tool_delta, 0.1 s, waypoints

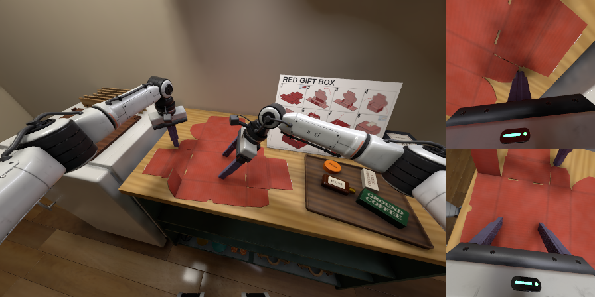R 6 439 377, -50 86 6, 13 0 99, 100. L -213 444 505, -4 100 7, -88 0 -47, 0. Base. Head 0 43. Camera 458, 0 69 73, 100 0 0

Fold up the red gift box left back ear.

R494500513500499499500 L501494491501501500501 B500500500 E501500
